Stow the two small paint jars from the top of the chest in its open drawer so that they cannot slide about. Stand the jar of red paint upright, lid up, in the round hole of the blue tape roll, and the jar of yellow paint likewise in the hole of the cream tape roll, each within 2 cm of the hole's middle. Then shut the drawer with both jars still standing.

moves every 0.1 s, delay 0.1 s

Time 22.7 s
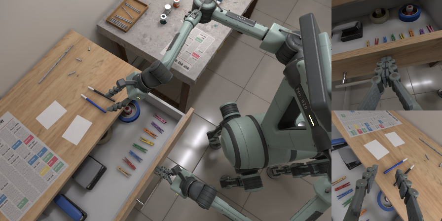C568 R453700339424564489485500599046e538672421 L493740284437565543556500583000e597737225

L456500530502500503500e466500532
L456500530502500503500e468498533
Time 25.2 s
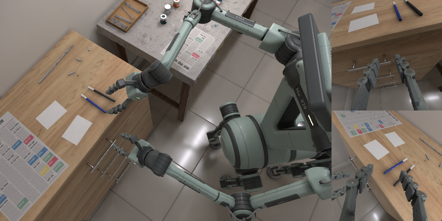C568 R453700339424564488485500599082e538672421 L462729306432558545556500583047e574730244

R500500500500500500528 L509496493500501499540
Re500497500 L503499497500501499540
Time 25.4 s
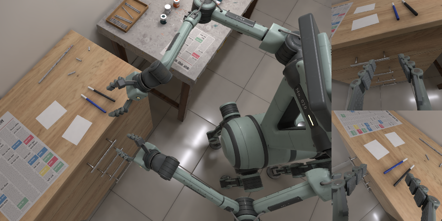C568 R453700339424564488485500599109e538672421 L465728304432558545556500583072e575730242

L501501499500500500537
hold
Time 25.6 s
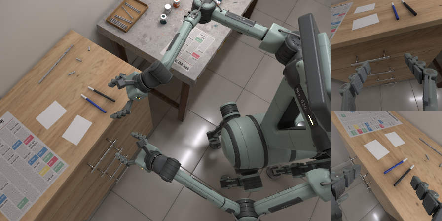C568 R453700339424564488485500599116e538671421 L465728303433558546556500583100e575730242

hold
hold
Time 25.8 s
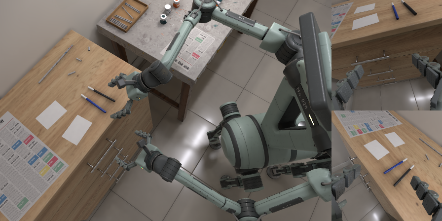C568 R453700339424564488485500599116e538672421 L465728303432558546556500583116e575730242

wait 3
R500500501
hold
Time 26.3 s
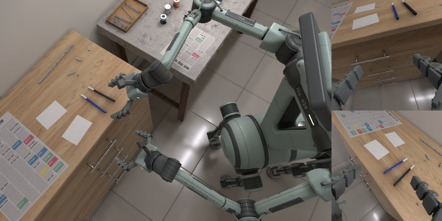C568 R453700339424564488485500599116e538672421 L465728303432558546556500583116e575730242

hold
hold
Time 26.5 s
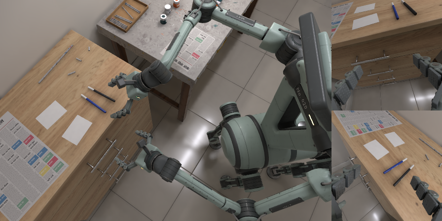C568 R453700339424564488485500599116e538672421 L465728303432558546556500583116e575730242

hold
hold
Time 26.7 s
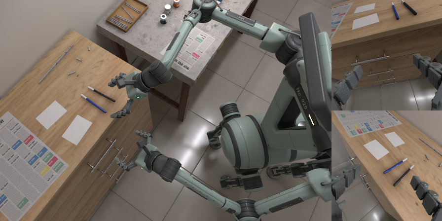C568 R453700339424564488485500599116e538672421 L465728303432558546556500583116e575730242

hold
hold
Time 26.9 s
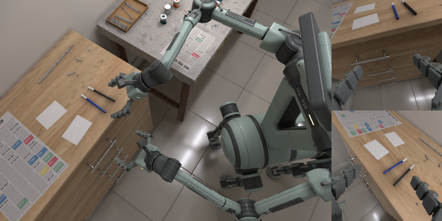C568 R453700339424564488485500599116e538672421 L465728303432558546556500583116e575730242

hold
hold
